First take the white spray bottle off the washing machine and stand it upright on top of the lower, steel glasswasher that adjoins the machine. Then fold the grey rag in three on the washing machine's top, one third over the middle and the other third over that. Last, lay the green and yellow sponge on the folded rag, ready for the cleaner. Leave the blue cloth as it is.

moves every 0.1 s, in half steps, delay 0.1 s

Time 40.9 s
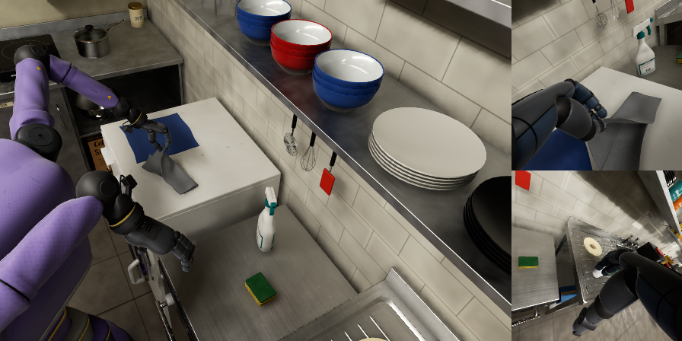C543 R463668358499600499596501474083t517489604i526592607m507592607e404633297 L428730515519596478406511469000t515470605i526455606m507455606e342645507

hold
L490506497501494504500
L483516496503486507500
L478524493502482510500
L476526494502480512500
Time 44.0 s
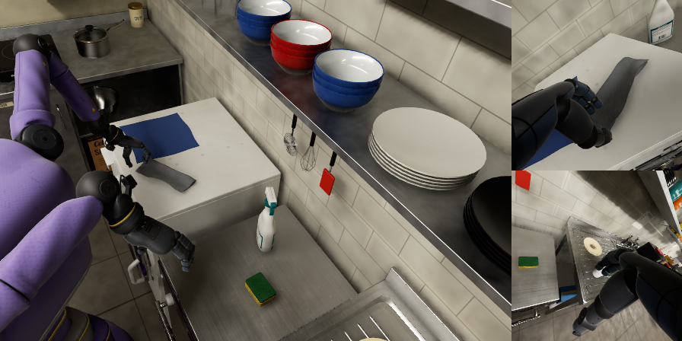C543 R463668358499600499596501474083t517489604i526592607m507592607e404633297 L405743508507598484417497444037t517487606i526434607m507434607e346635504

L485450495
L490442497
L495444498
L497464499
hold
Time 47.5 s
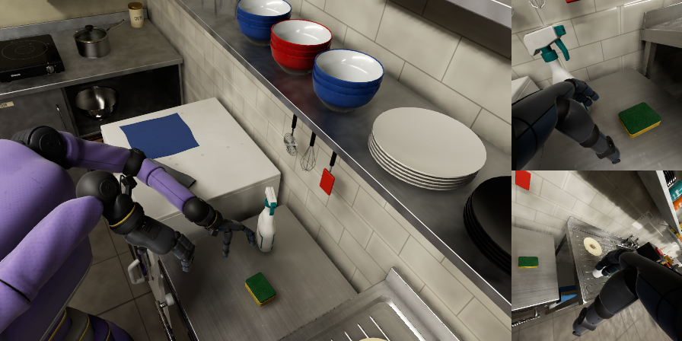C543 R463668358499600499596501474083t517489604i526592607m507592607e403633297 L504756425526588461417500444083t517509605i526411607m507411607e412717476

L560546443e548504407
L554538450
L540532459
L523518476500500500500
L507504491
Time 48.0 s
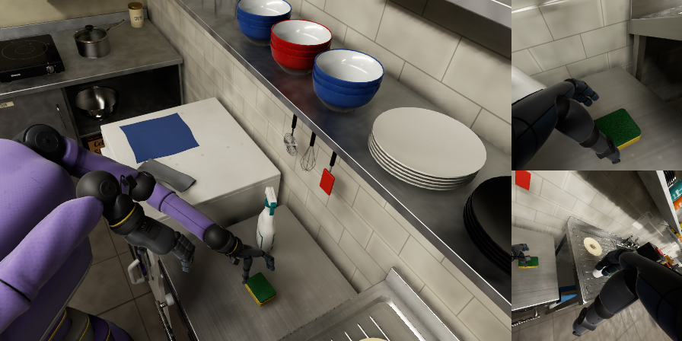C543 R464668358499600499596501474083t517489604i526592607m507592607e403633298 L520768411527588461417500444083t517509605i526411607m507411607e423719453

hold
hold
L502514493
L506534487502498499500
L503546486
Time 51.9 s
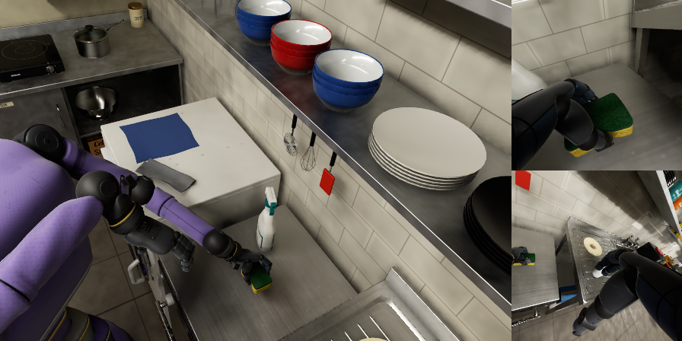C543 R463668358499600499596501474083t517489604i526592607m507592607e403633298 L518771414528588462419500441047t516492606i526430607m507430607e422721452

L431432556500490500500t501488499m500505499e459494588
L428434559500490500500t501491499i500506499m500504499e459488584
L428434559500490500500t500494500i500504500m500502500e458480582
L430434558498490501500t500496500i500503500e461470577
L429434561498490501500t500497500i500502500e458462576
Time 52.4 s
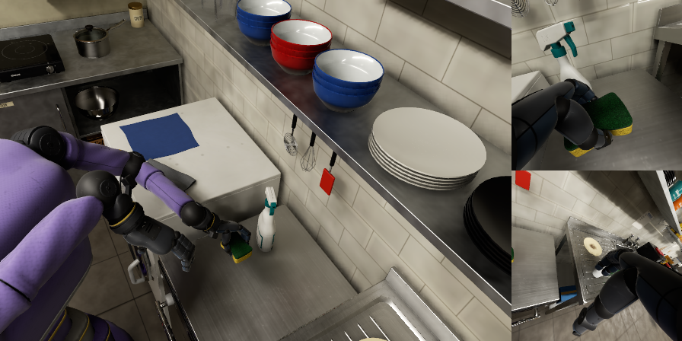C543 R463668358499600499596501474083t517489604i526592607m507592607e403633297 L499754429531588465425500434043t517489606i526431607m507431607e410718477

L428440564500490500500t500497500m500502500e456454576
L428448570500488500500e454444575
L428456576500488500500i500502500m500502500e450426577
L433466577499488498500t500496500e452410572
L441478569499490498500e461400562
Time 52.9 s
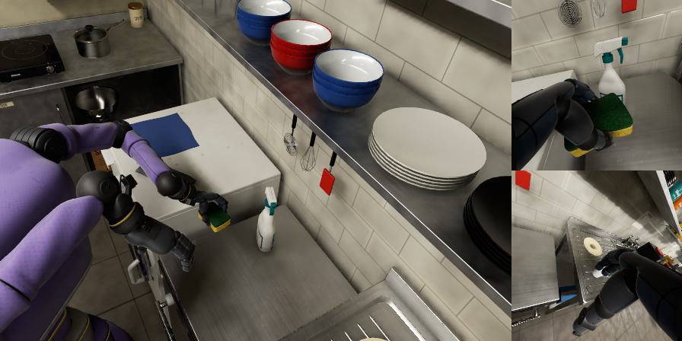C543 R463668358499600499596501474083t517489604i526592607m507592607e403633297 L480741449535588468432500427046t516491606i526430607m507430607e397703498

L449486564500490500500t501494500i500504499
L457488557500492500500t501493500i500505499m500503499
L461488549500494500500t501492500e522346513
L461490545500494500500e527356492
L461488549500494500500e515386484
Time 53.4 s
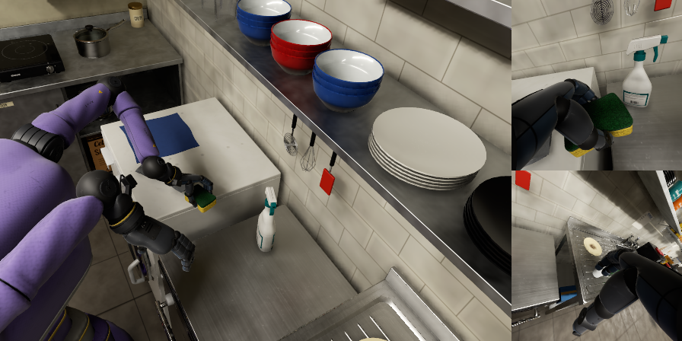C543 R463668358499600499596501474083t517489604i526592607m507592607e403633297 L468738464537588471438500422044t517491606i526431607m507431607e394668509

L452488561500492500500t500494500i500503500
L439486576500488500500t500495500
L435488582500488500500t500496500e468430489
L440488578501488502500e446460503
L441490576501490502500t500495500e430482512
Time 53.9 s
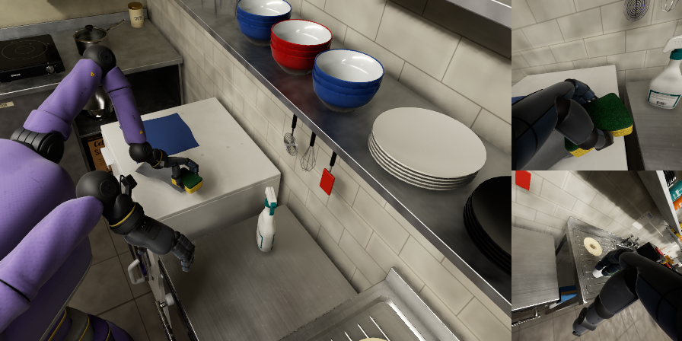C543 R463668358499600499596501474083t517489604i526592607m507592607e404633297 L454736483540588474446500416045t517491606i526430607m507430607e392641505

L437496575502490499500t500493499i500504499e421492517
L433506570502490499500t501492499i500505499e425504516
L436522556t501490499i500506499m500504499e433520515
L442536539501498502500t501493500i500505500m500503500e444534515
L452540525t500495500i500504500e458538514
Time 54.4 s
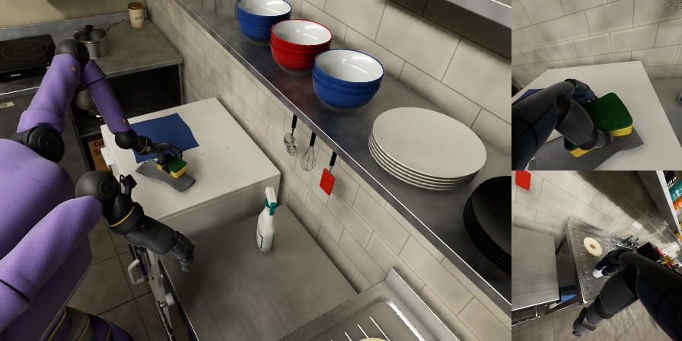C543 R463668358499600499596501474083t517489604i526592607m507592607e404633297 L438739501542588477452500412043t517489605i526431606m507431606e372640509

L463536516t500496500i500503500m500502500e473536512
L479532508t500497500i500502500e491532510
L493524503m500502500e503528507
L497512499e508514503
Lt500496500e503506501
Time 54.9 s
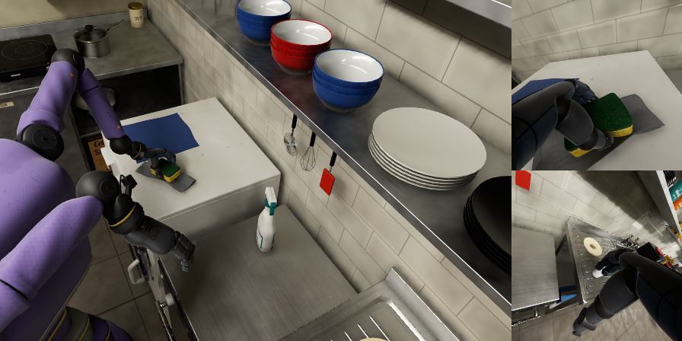C543 R463668358499600499596501474083t517489604i526592607m507592607e404633297 L432748504542588477452500412046t516491606i526430607m507430607e365649512

Lt500495500
Lt501494500i500504499
Lt501493500m500503499
hold
Lt500500501i500497500m500496500
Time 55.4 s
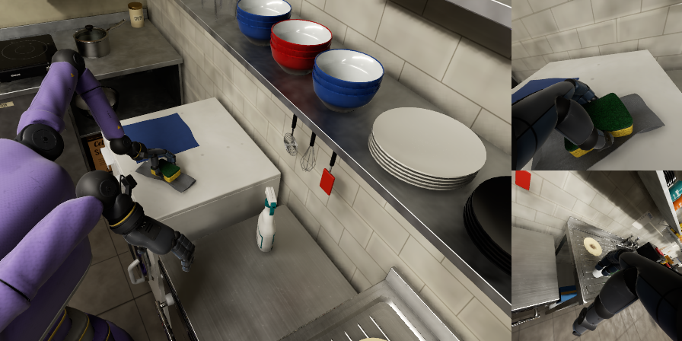C543 R463668358499600499596501474083t517489604i526592607m507592607e404633297 L432748505542588477452500412045t517491606i526430607m507430607e365649512

Lt500510501i500488501m500487501
Lt500515500i500484500m500484500
Lt500513498i500486499m500486499
Lt500507498i500493499m500493499
Lt500502499
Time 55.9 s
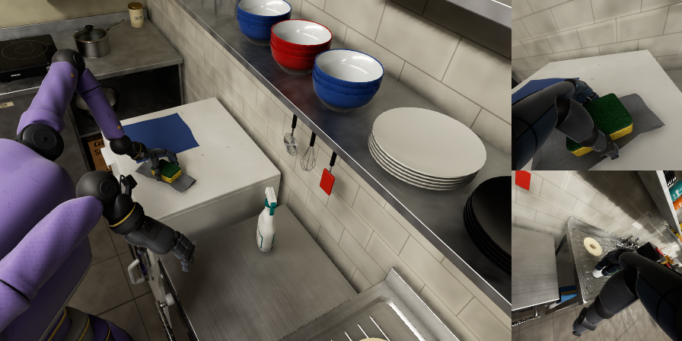C543 R463668358499600499596501474083t517489604i526592607m507592607e404633297 L432748505542588477452500412078t517506605i526413607m507413607e365649512

hold
hold
hold
hold
hold
L497472499e477490496
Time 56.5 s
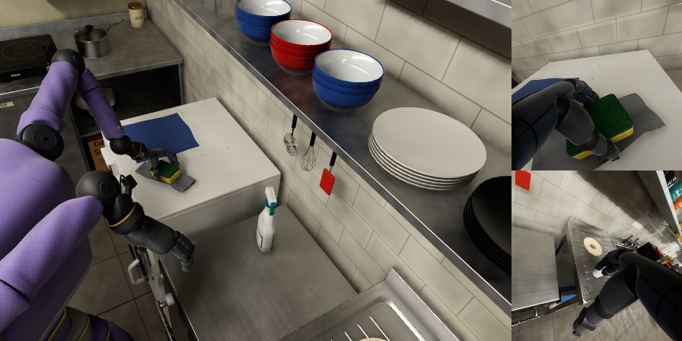C543 R463668358499600499596501474083t517489604i526592607m507592607e404633297 L432748505542588477452500412080t516507605i526412607m507412607e365649512

L496446500e452476491
L490428502501502502500e438464483
L484422504503506503500e438454477
L472424511504516505500
L460426517507526508500
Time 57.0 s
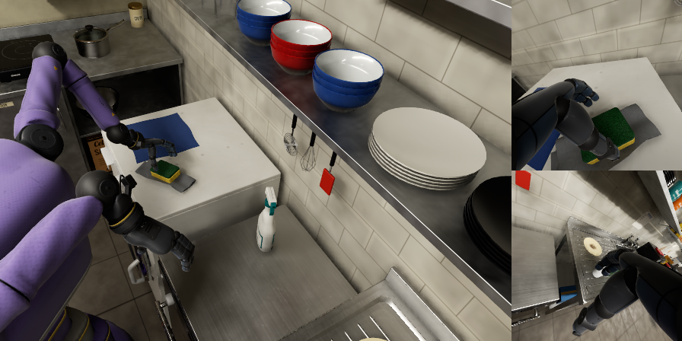C543 R463668358499600499596501474083t517489604i526592607m507592607e403633297 L430735505540589477451500413080t516507605i526412607m507412607e353642508

L452430520509532512500
L452436520509530512500
L465454515505522507500
L479474508503512503500
L487482505503508501500e509476484
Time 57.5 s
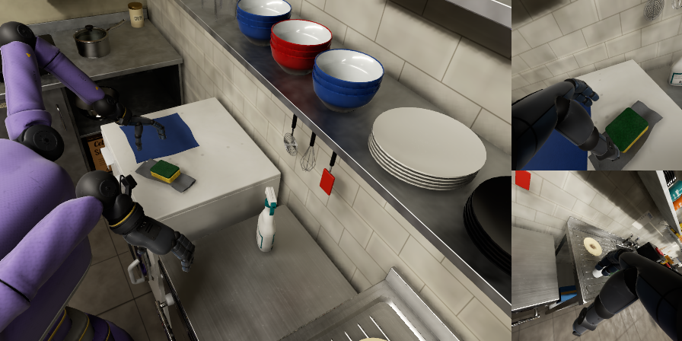C543 R463668358499600499596501474083t517489604i526592607m507592607e404633297 L419718510527593475431500428080t516507605i526412607m507412607e342623496

L489484504501508502500e520472484
L490488502
L494494500501502502500
hold
hold
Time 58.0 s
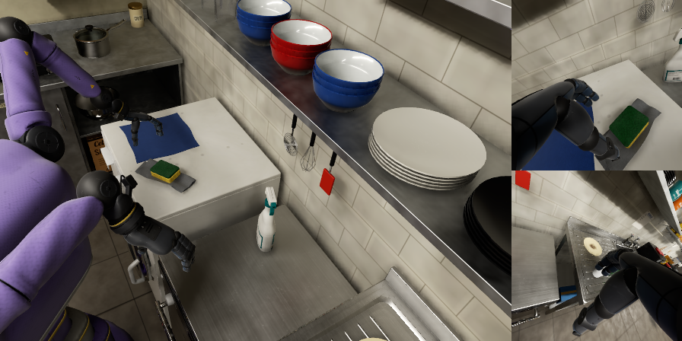C543 R463668358499600499596501474083t517489604i526592607m507592607e404633298 L417716511523594475427500432080t516507605i526412607m507412607e344619492

hold
hold
hold
hold
hold
